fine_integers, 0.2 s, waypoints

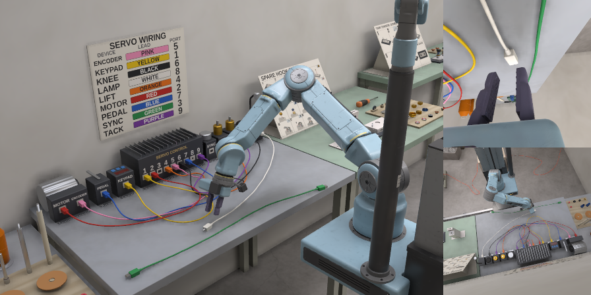R 453 308 858, -6 41 -91, -99 -15 -1, 25. Base. Camera -606 1180 1705, 69 -59 -41, -66 -75 -3
45299,30819,85849,-21431,18333,4622,2480,0,0,0

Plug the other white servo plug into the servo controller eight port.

45194,32512,82049,-22006,17772,4762,2480,0,-21,-6
